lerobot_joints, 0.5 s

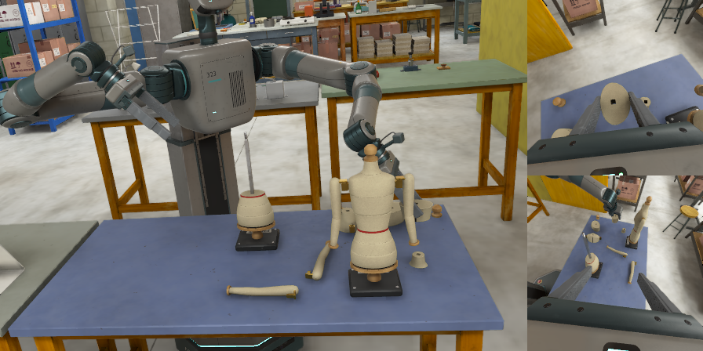R joints 80 96 -54 123 -60 71 -20, 453 -408 430, 43 52 -74, 77 -64 0, 108. L joints 85 9 -104 64 -126 77 99, 839 105 128, 50 32 -80, 55 -84 0, 62. Torso joints 677. Base. Camera 1615 -989 759, -75 56 -36, 62 77 -10
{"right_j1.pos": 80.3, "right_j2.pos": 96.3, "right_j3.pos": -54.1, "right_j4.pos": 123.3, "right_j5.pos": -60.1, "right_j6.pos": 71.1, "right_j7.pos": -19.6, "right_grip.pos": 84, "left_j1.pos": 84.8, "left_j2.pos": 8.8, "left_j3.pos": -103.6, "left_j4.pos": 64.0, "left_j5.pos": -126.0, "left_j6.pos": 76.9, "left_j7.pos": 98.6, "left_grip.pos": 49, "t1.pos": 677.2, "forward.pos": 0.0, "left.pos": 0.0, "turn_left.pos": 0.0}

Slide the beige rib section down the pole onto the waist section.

{"right_j1.pos": 80.5, "right_j2.pos": 96.1, "right_j3.pos": -53.7, "right_j4.pos": 123.0, "right_j5.pos": -60.1, "right_j6.pos": 71.7, "right_j7.pos": -19.4, "right_grip.pos": 84, "left_j1.pos": 94.0, "left_j2.pos": 21.4, "left_j3.pos": -102.2, "left_j4.pos": 93.0, "left_j5.pos": -122.7, "left_j6.pos": 67.0, "left_j7.pos": 76.8, "left_grip.pos": 40, "t1.pos": 674.1, "forward.pos": 0.1, "left.pos": 0.2, "turn_left.pos": 0.0}
